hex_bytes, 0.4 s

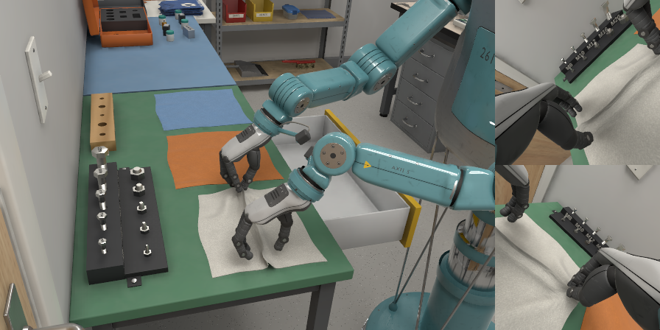R 2 570 824, -1 100 -1, -97 -1 -26, 0, tips 15 36 124, 21 47 124, 6 45 125. L 50 577 643, -1 100 0, 97 1 26, 43, tips 15 -18 124, 21 -76 125, 4 -76 125. Base. Camera 1430, 2 53 85, 100 -4 0

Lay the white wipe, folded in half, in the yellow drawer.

800800800800800800FFF8008008008008008008008008007FD7F687E7E18067FF9D18018168017FF81F80880380D800800800800
